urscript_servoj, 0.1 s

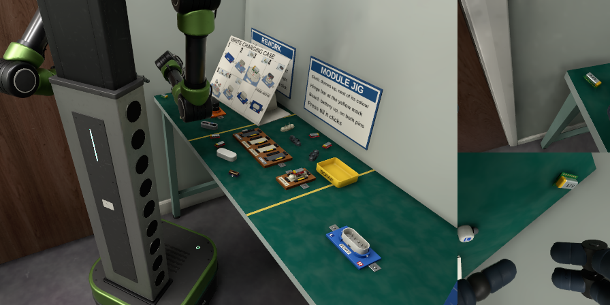R joints -50 2 100 -39 -81 -36, 494 138 890, 61 52 -61, -34 86 39, 26, tips 0 -22 129, 12 21 131, -12 21 131. L joints 1 -59 141 30 -21 81, 304 269 948, 67 47 -58, 58 -82 0, 126, tips 0 75 145, 12 -74 147, -12 -74 147. Torso joints 645. Base. Camera -815 -770 1551, 75 37 -55, 45 -89 1
servoj([-0.8732, 0.0426, 1.7508, -0.6794, -1.4171, -0.6266]) # right
rq_move(202) # right
set_thumb([0.000, -0.022, 0.129]) # right
set_index([0.012, 0.021, 0.131]) # right
set_middle([-0.012, 0.021, 0.131]) # right
servoj([0.0171, -1.0227, 2.4602, 0.5173, -0.3741, 1.4199]) # left
rq_move(0) # left
set_thumb([0.000, 0.075, 0.145]) # left
set_index([0.012, -0.074, 0.147]) # left
set_middle([-0.012, -0.074, 0.147]) # left
set_torso([0.645])
set_base([0.000, 0.000, 0.0000])

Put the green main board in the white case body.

servoj([-0.9343, 0.1360, 1.6374, -0.8281, -1.3425, -0.9492]) # right
set_thumb([0.000, -0.023, 0.129]) # right
set_index([0.012, 0.021, 0.130]) # right
servoj([0.0179, -1.0225, 2.4598, 0.5199, -0.3744, 1.4171]) # left
